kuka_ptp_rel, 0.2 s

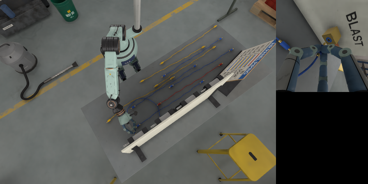R joints 34 39 89 -81 -32 122, 644 -305 949, 81 3 -59, 32 -86 40, 5, tips 0 -10 145, 5 3 143, -10 11 147. Torso joints 243. Base. Camera 844 -285 2083, -35 13 -93, 54 84 -8

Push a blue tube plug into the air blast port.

PTP_REL {A1 0.00, A2 -0.03, A3 0.05, A4 0.04, A5 -0.01, A6 -0.05}
GRIP(0.0)
